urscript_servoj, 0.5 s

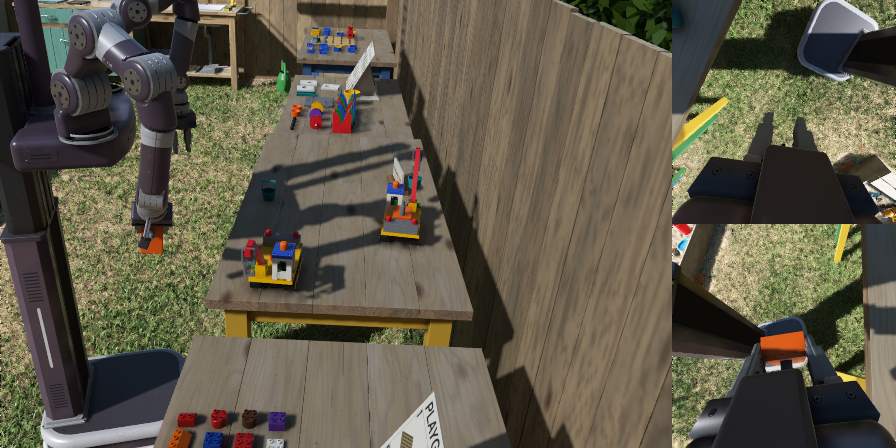R joints 47 32 71 91 -132 -33 -6, 178 -182 934, -8 69 -72, 99 0 -11, 56. L joints 20 44 13 139 0 -15 -98, 269 266 982, -1 0 -100, -98 -22 1, 30. Torso joints 880. Base. Camera 272 -1629 1677, 24 85 -46, 97 -25 4
servoj([0.8227, 0.5663, 1.2339, 1.5903, -2.2982, -0.5780, -0.1102]) # right
rq_move(104) # right
servoj([0.3553, 0.7666, 0.2224, 2.4225, 0.0023, -0.2652, -1.7059]) # left
rq_move(173) # left
set_torso([0.880])
set_base([0.000, 0.000, 0.0000])

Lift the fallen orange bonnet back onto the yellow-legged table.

servoj([0.8933, 0.4256, 1.3261, 1.6480, -1.7997, -0.5818, 0.0201]) # right
rq_move(131) # right
servoj([0.3549, 0.7667, 0.2219, 2.4218, 0.0036, -0.2647, -1.7067]) # left
set_base([0.000, 0.000, 0.0001])
